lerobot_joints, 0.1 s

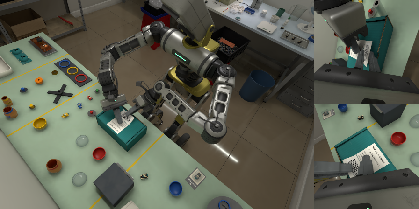R joints 61 28 -57 94 -101 68 -20, 506 3 95, 18 65 -74, 96 -27 0, 0. L joints 83 29 -92 125 -144 77 9, 447 3 103, 68 -29 -68, -72 -6 -69, 15. Torso joints 332. Base. Camera 751 366 833, -49 -34 -80, -70 70 13
{"right_j1.pos": 61.5, "right_j2.pos": 27.8, "right_j3.pos": -57.3, "right_j4.pos": 93.8, "right_j5.pos": -101.0, "right_j6.pos": 68.3, "right_j7.pos": -20.2, "right_grip.pos": 0, "left_j1.pos": 83.4, "left_j2.pos": 29.5, "left_j3.pos": -92.5, "left_j4.pos": 125.3, "left_j5.pos": -144.1, "left_j6.pos": 76.7, "left_j7.pos": 8.9, "left_grip.pos": 14, "t1.pos": 332.5, "forward.pos": 0.0, "left.pos": 0.0, "turn_left.pos": 0.0}

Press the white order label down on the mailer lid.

{"right_j1.pos": 61.9, "right_j2.pos": 27.5, "right_j3.pos": -57.3, "right_j4.pos": 93.2, "right_j5.pos": -100.8, "right_j6.pos": 68.8, "right_j7.pos": -20.2, "right_grip.pos": 0, "left_j1.pos": 86.4, "left_j2.pos": 32.5, "left_j3.pos": -89.6, "left_j4.pos": 126.5, "left_j5.pos": -131.9, "left_j6.pos": 75.6, "left_j7.pos": 6.9, "left_grip.pos": 22, "t1.pos": 330.1, "forward.pos": 0.0, "left.pos": -0.1, "turn_left.pos": 0.0}
